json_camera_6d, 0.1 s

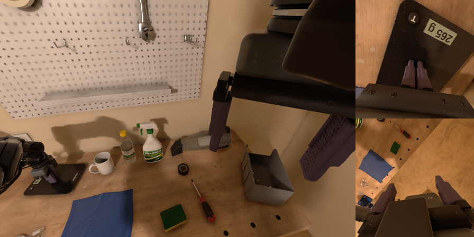R 99 38 178, 0 81 58, 92 23 -32, 94. L -615 299 727, -2 82 58, -28 -56 78, 8. Base. Camera 1577, 0 -81 -58
{"right": {"position": [0.099, 0.038, 0.178], "rotation": [0.394, -0.536, 0.747, 0.919, 0.230, -0.320], "gripper": 0.094}, "left": {"position": [-0.615, 0.299, 0.727], "rotation": [-0.959, 0.146, -0.244, -0.283, -0.559, 0.779], "gripper": 0.008}, "base": [0.000, 0.000, 0.000]}

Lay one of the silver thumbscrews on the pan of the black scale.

{"right": {"position": [0.099, 0.038, 0.178], "rotation": [0.395, -0.536, 0.747, 0.919, 0.230, -0.320], "gripper": 0.094}, "left": {"position": [-0.614, 0.300, 0.727], "rotation": [-0.959, 0.146, -0.244, -0.284, -0.557, 0.780], "gripper": 0.000}, "base": [0.000, 0.000, 0.000]}
